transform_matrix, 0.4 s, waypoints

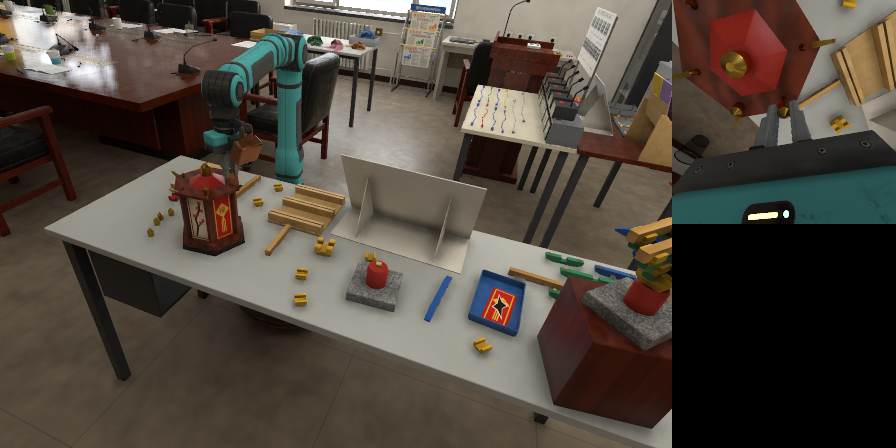R 596 -81 1017, 0 0 -100, -77 64 0, 17. Camera 1557 223 1518, -83 0 -56, -5 100 7
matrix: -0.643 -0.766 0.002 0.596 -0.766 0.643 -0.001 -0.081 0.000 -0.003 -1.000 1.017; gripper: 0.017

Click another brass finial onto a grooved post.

matrix: -0.643 -0.766 0.002 0.596 -0.766 0.643 -0.001 -0.082 0.000 -0.002 -1.000 1.012; gripper: 0.000
